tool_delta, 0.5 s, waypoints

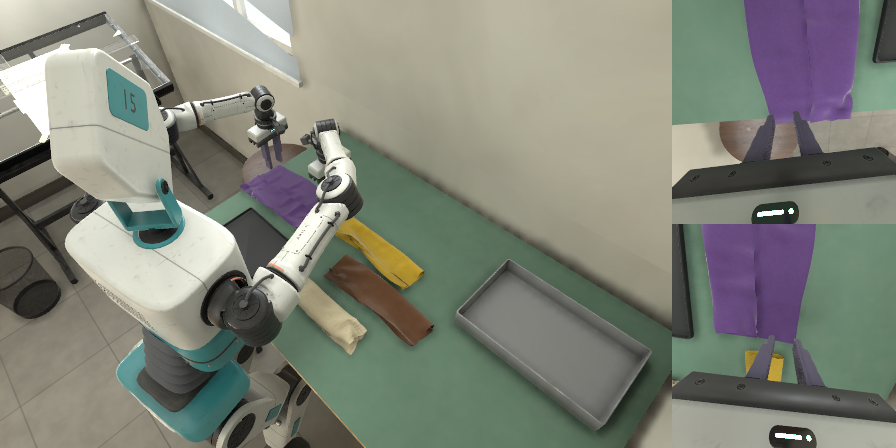R -81 977 943, 0 100 0, 73 0 68, 34. L -288 977 1133, -5 100 5, -68 0 -73, 34. Base. Camera 1025, -6 76 65, 100 7 0

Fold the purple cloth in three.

R504511533500499498500 L498483534499507494500 B500500500
